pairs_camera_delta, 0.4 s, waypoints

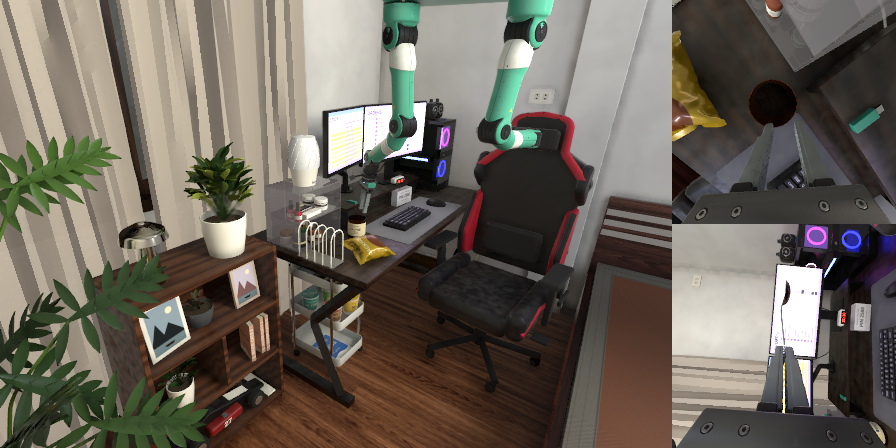R 609 -398 1565, -47 -33 82, -1 93 37, 2. L 123 -71 1683, -14 88 46, -35 -47 81, 30. Base. Camera 1368, 1 -93 -37

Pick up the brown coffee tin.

R: position x=-2 y=-13 z=-39 rotation rx=-5.7 ry=-2.2 rz=+2.3 grip=-2 | L: position x=-17 y=+31 z=-48 rotation rx=-8.8 ry=+7.6 rz=+5.8 | base forward=+0 left=+0 turn_left=+0.0
